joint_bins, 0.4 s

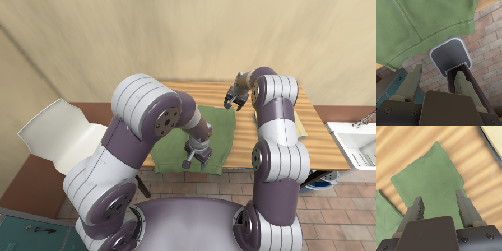R joints 4 46 12 70 0 34 25, 629 -227 981, 30 -2 -95, -46 -88 -13, 62. L joints -41 20 20 113 0 27 2, 317 -33 967, 0 0 -100, -64 -77 0, 63. Torso joints 744. Base. Camera 17 0 1612, 60 1 -80, 1 -100 0

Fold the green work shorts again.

128 129 127 127 128 129 128 168 129 128 128 127 128 128 127 171 128 140 121 143
